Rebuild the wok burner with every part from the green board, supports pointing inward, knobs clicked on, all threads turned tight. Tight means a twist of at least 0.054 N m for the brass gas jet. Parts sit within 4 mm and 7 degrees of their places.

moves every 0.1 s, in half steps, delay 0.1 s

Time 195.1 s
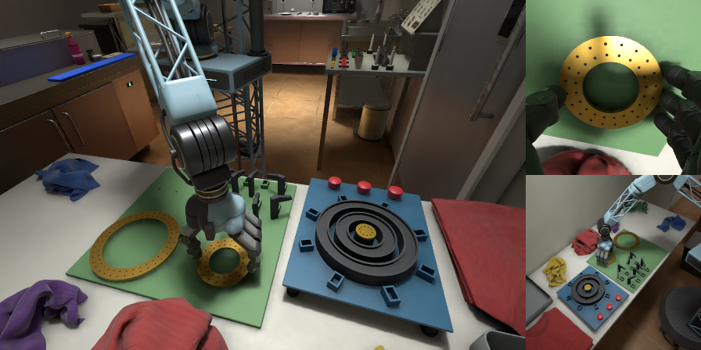C537 R475620340500600500600500496104t500435676i530563678m500563678r470562678e436470412

R500510500
hold
R500504500
hold
Rt500499500
Rt500504500i500498500m500498500r500499500
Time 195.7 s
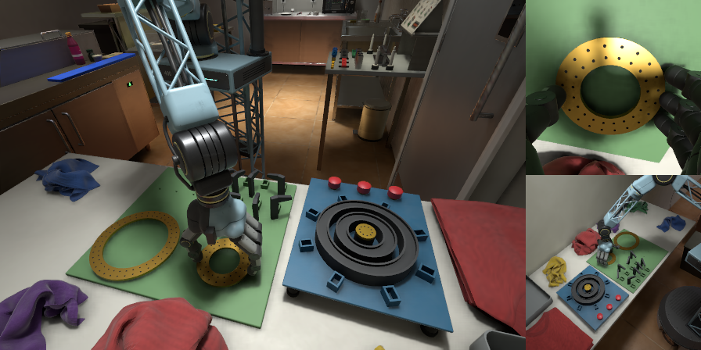C537 R475622340500600500600500496104t500435676i530562678m500563678r470562678e436470411

Rt500507500i500495500m500495500r500496500
Rt500506500m500494500
Ri500495500r500496500
Ri500495500m500494501r500496500
Ri500495500m500494501r500496500
Rt500504500i500495500m500494501r500496500
Ri500495500r500495500
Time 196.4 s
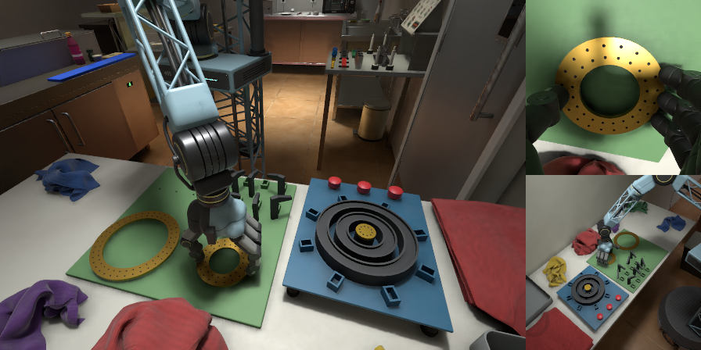C537 R475621340500600500600500496097t500439676i530555678m500559678r470557678e436470411

Rt500499500i500495500m500495500
Ri500495500m500495500r500495500
Ri500499500m500495500r500495500
Ri500501500m500495500r500495500
Ri500501500m500499500r500495500
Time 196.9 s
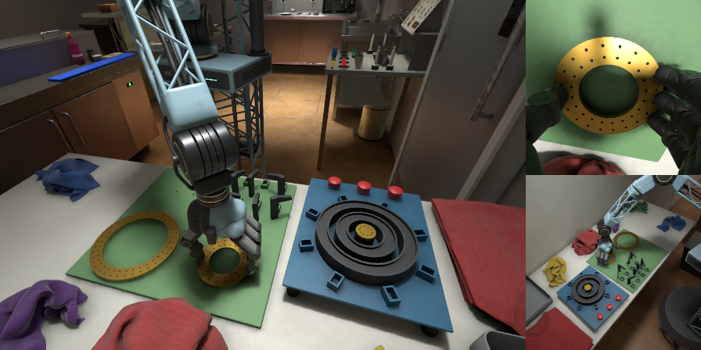C537 R475621340500600500600500496095t500439676i530552678m500557678r470553678e436470411

hold
Rr500495500
Rt500509500i500496500m500496500r500497500
Rt500524499i500489499m500488500r500489499
Rt500538495i500481498m500481499r500481498
Rt500543493i500479498m500478499r500478498
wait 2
R497498501r500478497
R502486501m500477498
R514462502
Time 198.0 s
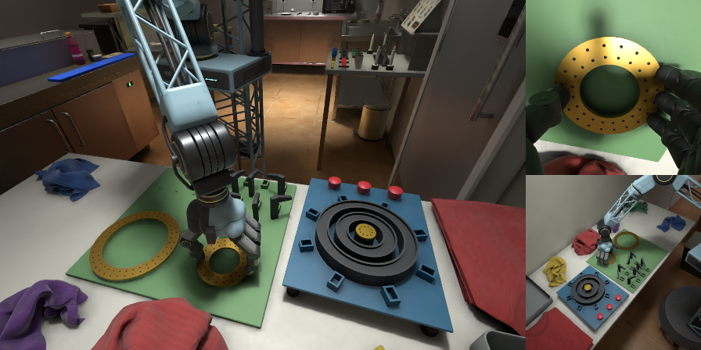C537 R475621340500600500600500496094t500440676i530553678m500558678r470553678e435470412

R534438501
R561428505
R584434506
R598444507
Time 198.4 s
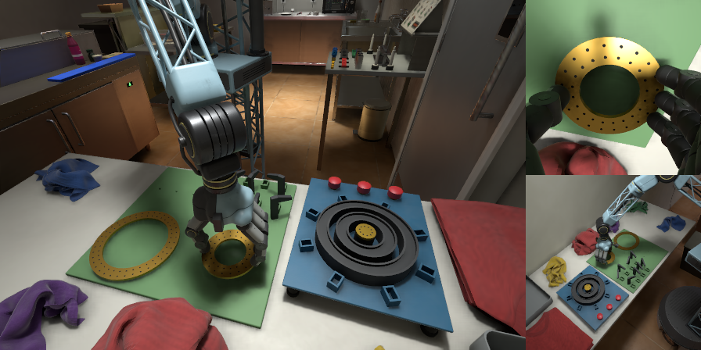C537 R483610341500600500600500496094t500440676i530553678m500557678r470553678e441464415

R603452507
R603460507
R605464508
R608468509
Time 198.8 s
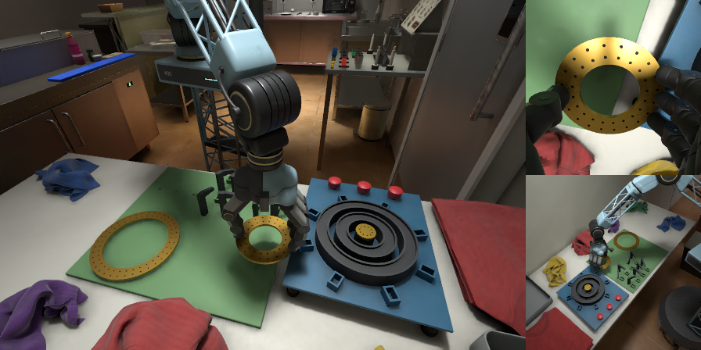C537 R504602342500600500600500496094t500440676i530553678m500557678r470553678e453463417

R608470509
R609474507
R609480507
R609486507
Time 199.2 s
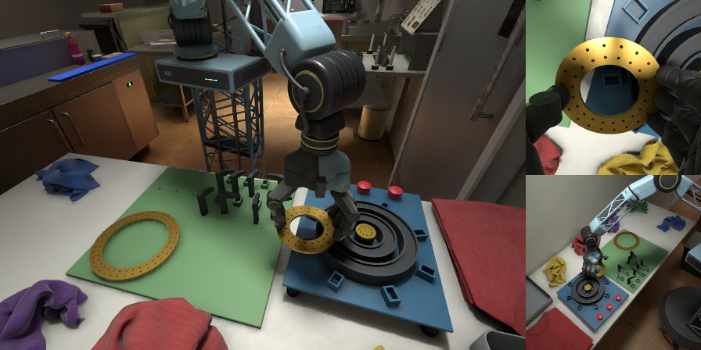C537 R527596343500600500600500496094t500440676i530553678m500557678r470553678e466467418

R607490508
R597496506
R581506507
R554516505
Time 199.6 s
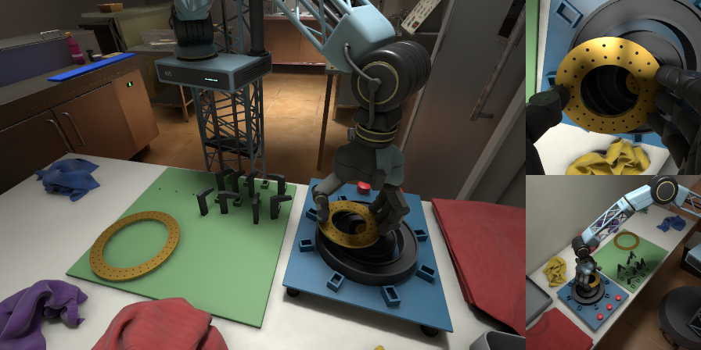C537 R548596345500600501600500496094t500440676i530553678m500558678r470553678e479474418

R531522504
R510518502
R502508501
hold
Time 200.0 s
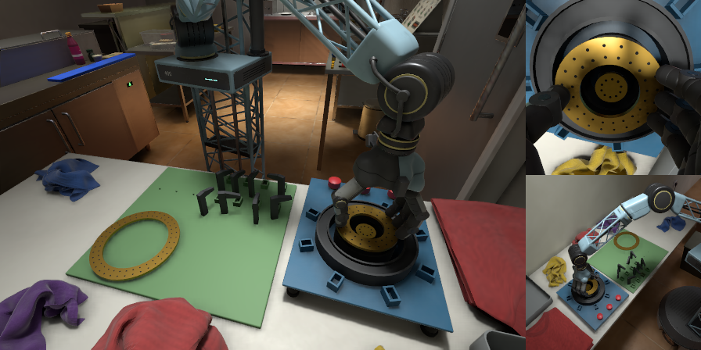C537 R554600345500600500600500496094t500440676i530553678m500558678r470553678e482478418

hold
hold
hold
R500498500
R500502500501500498500
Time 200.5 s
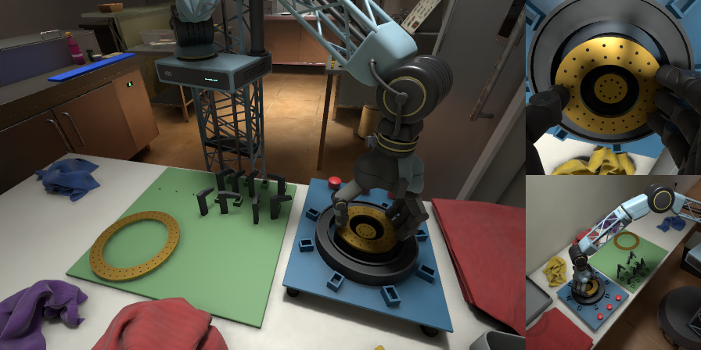C537 R554601345500600500600500496094t500440676i530553678m500558678r470553678e482478418

R500506500
R497506501
R499506502
R499506502
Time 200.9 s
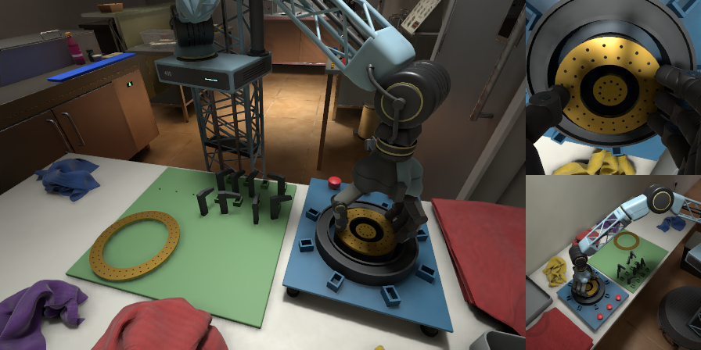C537 R554603345501600501600499496094t500440676i530553678m500557678r470553678e482479417

R500508500
R500506500
R499496502
hold
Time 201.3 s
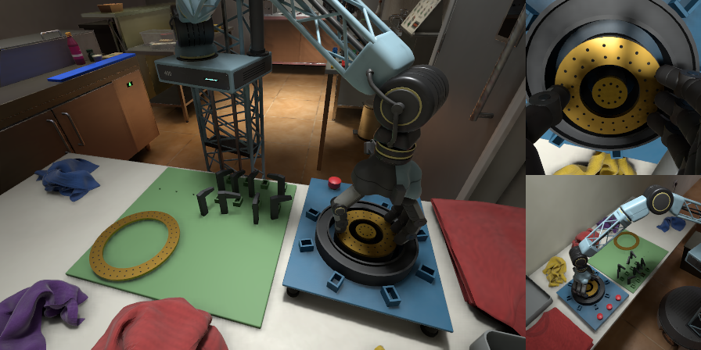C537 R554604345501600500600499496094t500440676i530553678m500557678r470553678e482480417

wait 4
Ri500478497
R500498500t500537495i500482498m500480499r500481498
Rt500520499i500493500m500490500r500493500
Rt500502500i500505500m500501500r500505500
Rt500497500i500508500m500504500r500508500
Rt500495500i500509499m500504500r500509499
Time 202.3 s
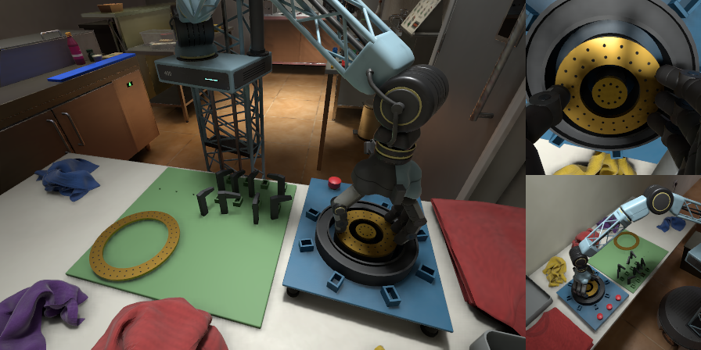C537 R554604345501600500600499496095t500440676i530555679m500559678r470555678e482480417

hold
Rt500498500i500502500m500501500r500502500
hold
R497494501
R497488501t500499500
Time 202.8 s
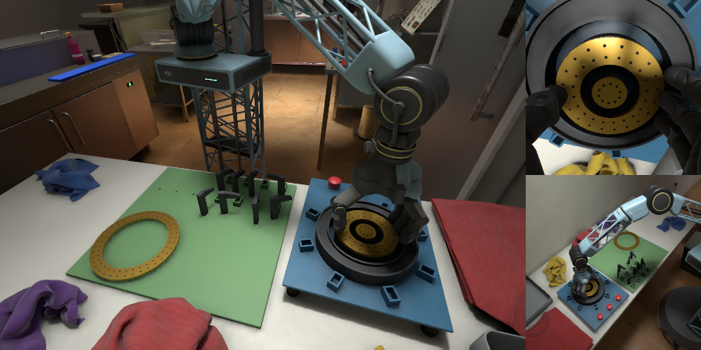C537 R554604345501600501600499496101t500437676i530562678m500561678r470562678e482480417

R500482500
R500482500
R500486500
hold
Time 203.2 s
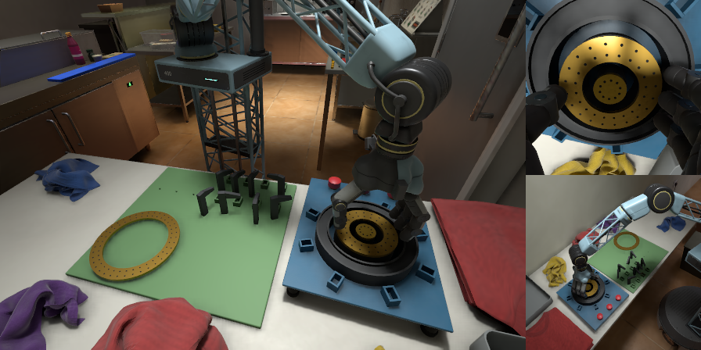C537 R554600345501600501600499496102t500436676i530562678m500561678r470562678e481478418

hold
hold
Ri500501500
Rt500495502i500510500m500505501r500510500
Rt500489503i500530497m500515502r500530497
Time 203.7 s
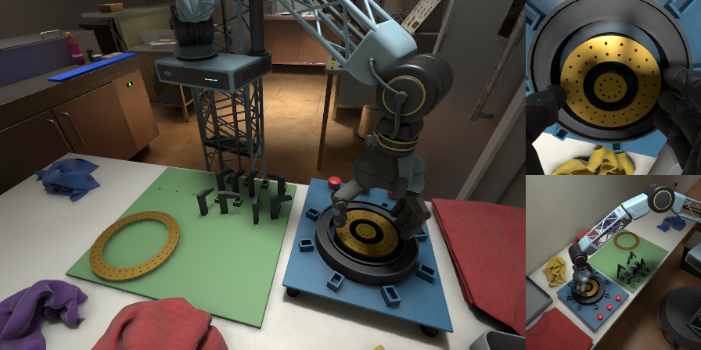C537 R554600345501600501600499496104t500435676i530564678m500563678r470564678e481478418

Rt500480502i500543491m500523501r500543491
Rt500477499i500550479m500522499r500550479
Ri500532483r500533483
Rt500490498i500518487r500518487
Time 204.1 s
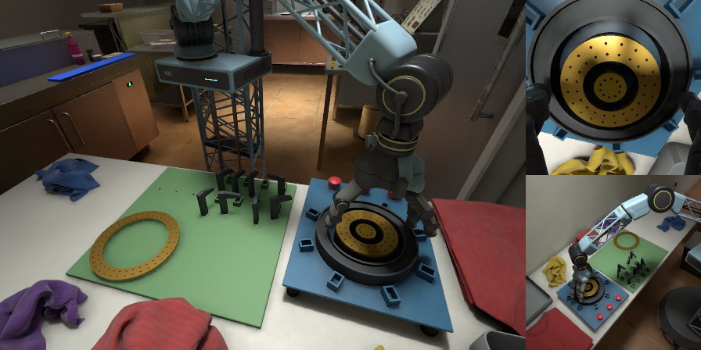C537 R554600345501600501600499496152t500412677i530618662m500589679r470619662e481478418

hold
Rt500498499r500503497
R497498501t500501500m500498500r500504497
R487492501t500505500m500495500
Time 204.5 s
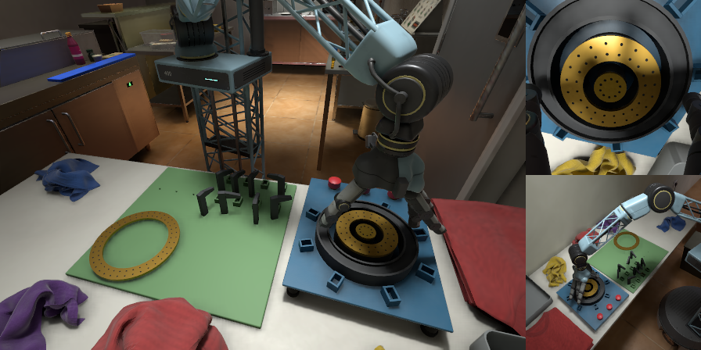C537 R554600345501600501600499496152t500408676i530624657m500590679r470622660e481478418

R470486501501498498500t500508500m500492500
R442486498501494498500t500510499m500490499
R416492499500492500500t500510499m500490499
R399502500500490500500t500508499m500490499
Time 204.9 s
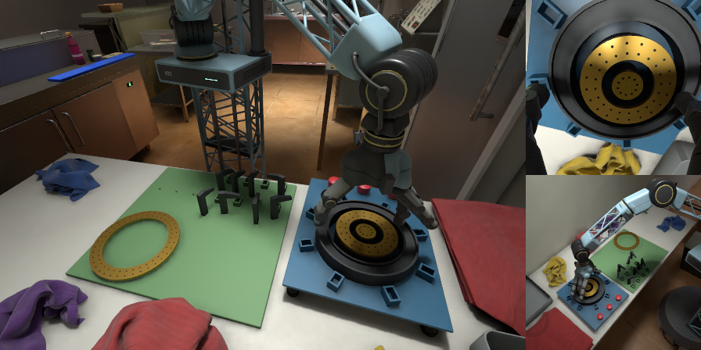C537 R544598345501600501600499499135t500419676i530625657m500577678r470625657e474472418

R388506500500490500500t500507500m500490500
R380510497500490500500t500506500m500490500
R380514497500490500500t500507499m500489500
R383516501500490500500t500507499m500489500
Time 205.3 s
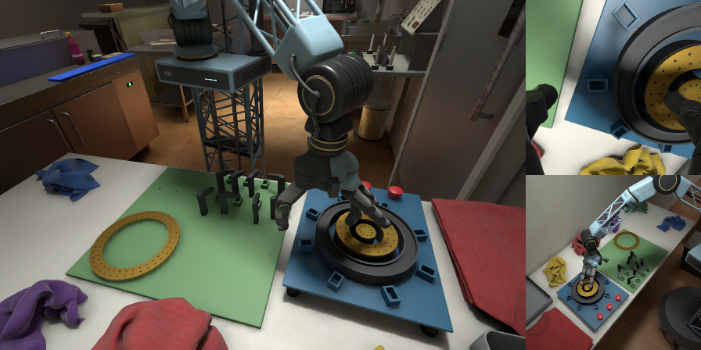C537 R520600345502600500600498507114t500427676i530625657m500565678r470625657e458465417

R383516501502490501500t500508499m500489500
R384516499502488501500t500508500m500489500
R382518498500488500500t500509500m500489500
R383520501500490500500t500509500m500488495
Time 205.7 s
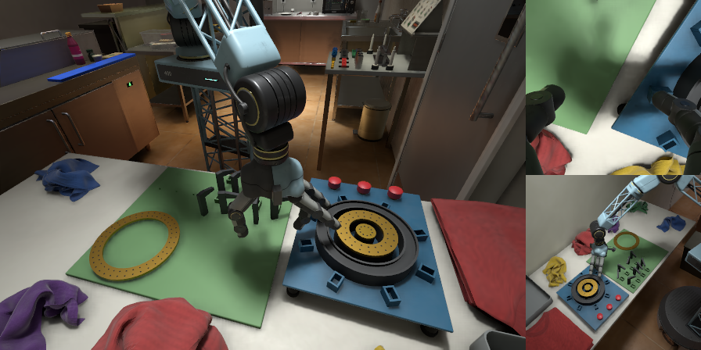C537 R496604345502600500599498515092t500436676i530625657m500551678r470625657e443461417

R384520499500490500500t500509500m500488489
R384520499500490500500t500509500m500489485
R384520499500490500500t500509500m500490487
R383520501500490500500t500510498m500496493
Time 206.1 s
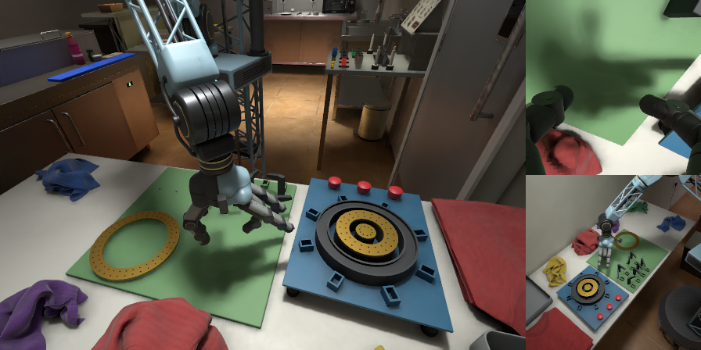C537 R473608345502600500597498522065t500446676i530625657m500535663r470625657e428460417

R384522499500488500500t500511492m500496497
R384522499500488500500t500511487
R383522501502490501500t500511485
R383522501500490500500t500510489
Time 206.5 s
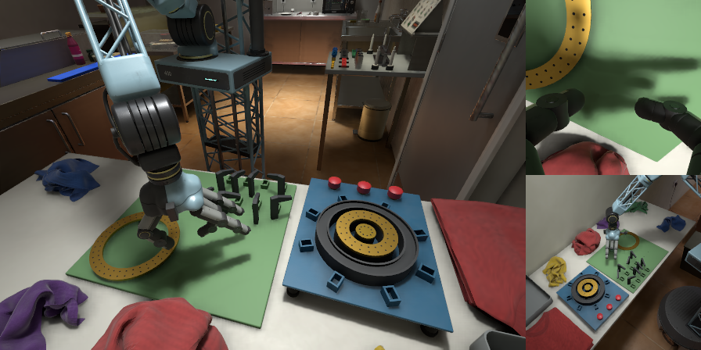C537 R449612345502600501595498530047t500461664i530625657m500532660r470625657e413462418

R384524499500490500500t500505499i500499501m500495498r500499501
R384522499500490500500t500507503i500495505m500483493r500495504
R387522498500490500500t500496502i500501500m500500501r500500499
R386524500500490500500t500499497i500501499r500502498
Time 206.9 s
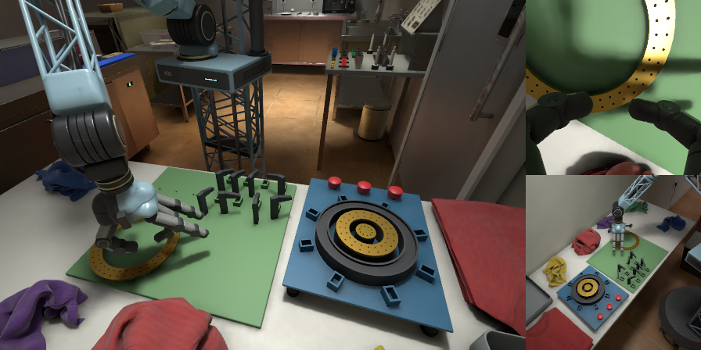C537 R425617345502600501593497537031t500467661i530623659m500522656r470621660e398466420

R388524500500490500500t500502496m500506503r500503497
R399520498500490500500t500502498i500502498m500503501
R415518498499492502500t500501499m500502500
R431516500499494502500i500504496
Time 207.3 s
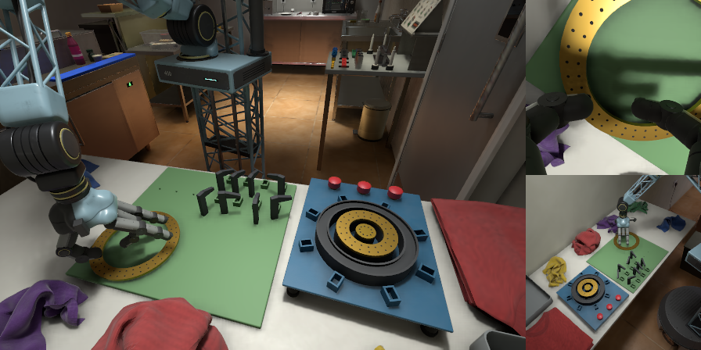C537 R404622345502600501590497544038t500468658i530622659m500529660r470624657e385471423

R448510501500496500500
R465506501500498500500
R481504499500498500500
R494502500i500503497
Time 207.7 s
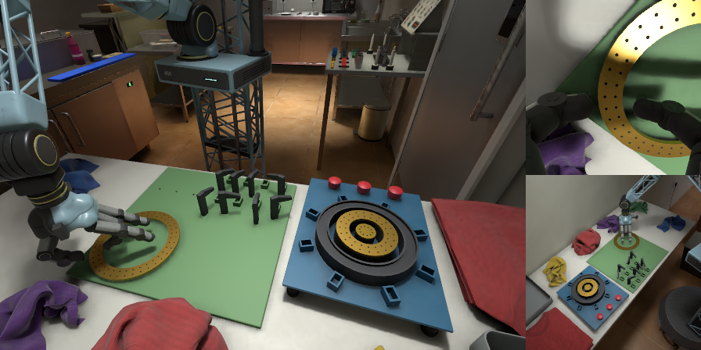C537 R396623345502600502589497546039t500468658i530622659m500530660r470624657e380473424

hold
Ri500503497
Ri500505496
Ri500503497
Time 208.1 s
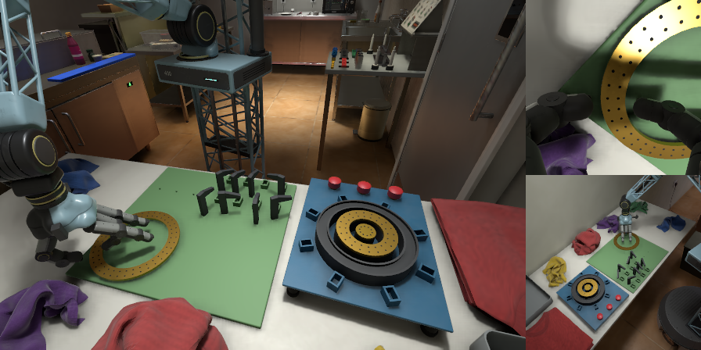C537 R396624345502600502589497546039t500468658i530622660m500530660r470624657e380473424

Ri500503497
R499504502
R499510502497500501500
R499518502
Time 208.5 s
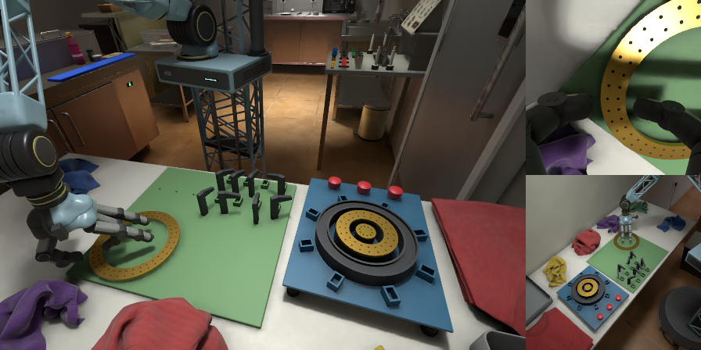C537 R396624345502600501589498546039t500468658i530625657m500530660r470624657e380473424

R499524502
R500524500
R500518500
R500510500
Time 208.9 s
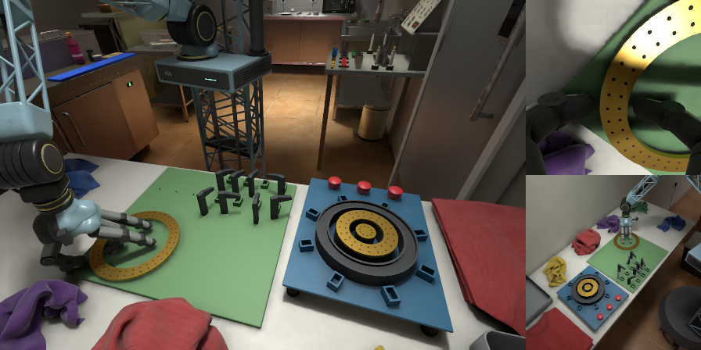C537 R396629345502600500589498546039t500468657i530625657m500530660r470624657e381476422

hold
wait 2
Rt500503501m500497500
Rt500504501m500496501
Rt500504501m500496501
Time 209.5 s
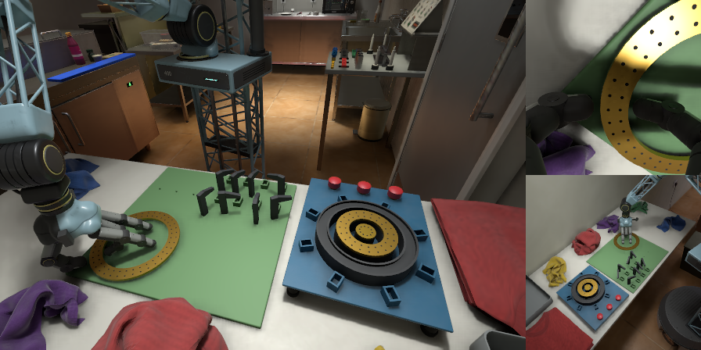C537 R396629345501600500589499546035t500470657i530625657m500528660r470624657e381476422

Rt500503501m500495501
Rt500503501m500495500
Rm500495500
Rt500503500m500499500
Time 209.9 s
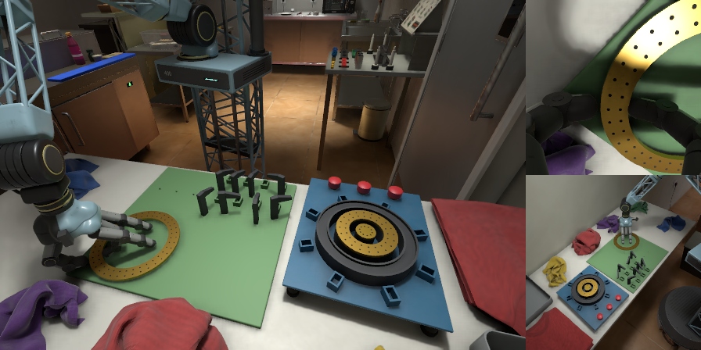C537 R396629345501600500589499546027t500473657i530625657m500523660r470624657e381476422

Rt500503500m500501500
Rt500503500m500501500
Rt500503501
Rt500498501
Rt500506497i500496503m500486494r500498502
Rt500514493i500493506m500474486r500496504
Rt500520489i500493506m500468479r500493506
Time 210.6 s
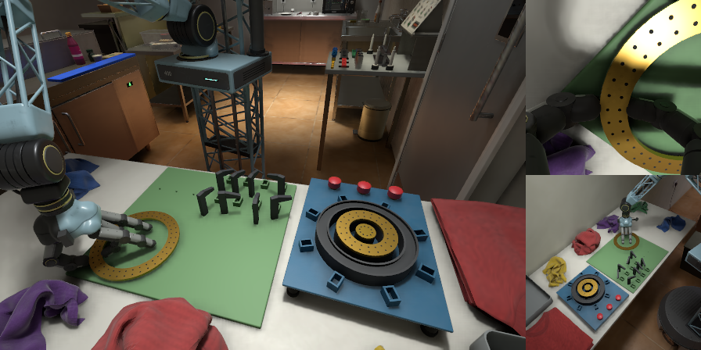C537 R396629345501600500589499546021t500476656i530621660m500521659r470623658e381476422

Rt500519490i500492506m500470481r500492506
Rt500520490i500492506m500469481r500492506
Ri500492506r500492506
Ri500492506r500492505
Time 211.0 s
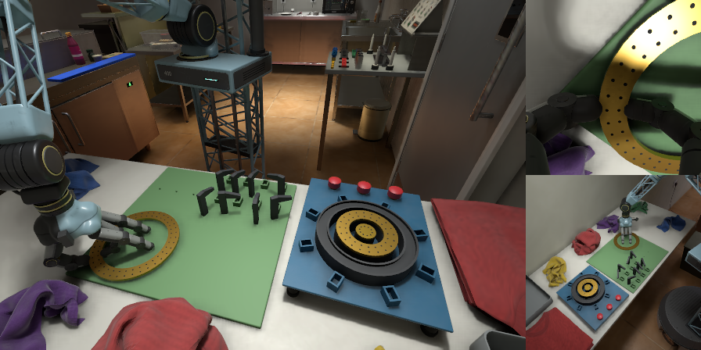C537 R396629345502600501589498546020t500477656i530617663m500520659r470616663e380476422

Ri500499501r500499501
Ri500513489r500514488
Ri500517484m500469480r500515487
Ri500515486r500514487
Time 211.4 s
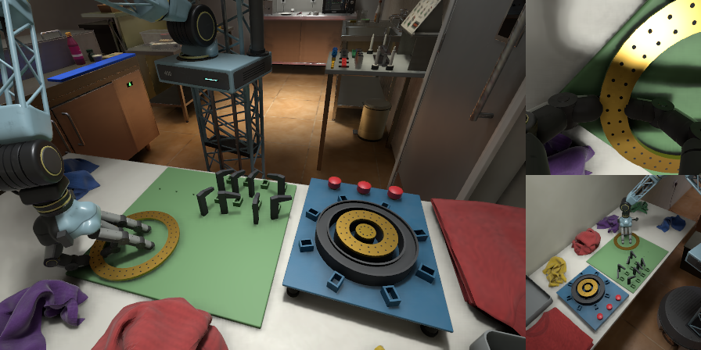C537 R396629345502600500589498546020t500477656i530626656m500520659r470626656e380476422

Ri500503497r500504496
Ri500496504r500498502
Ri500494506r500496504
hold
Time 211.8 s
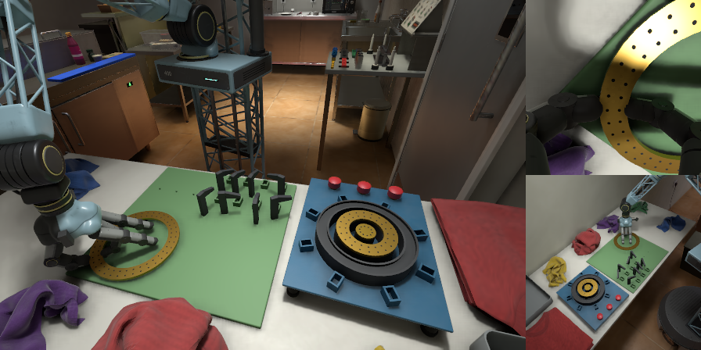C537 R396629345502600500589498546020t500477656i530626656m500520659r470628653e381476422

hold
hold
R501492503498500506500
R501478503495500513500
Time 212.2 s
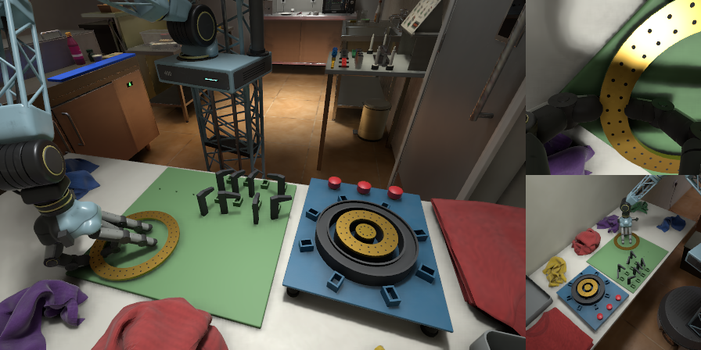C537 R396629345501600500589499546020t500477656i530623659m500520659r470627654e382475422

R506462502490498520500
R507448503486498524500
R510440506485500526500e598424509
R514438508486500529500e604430509
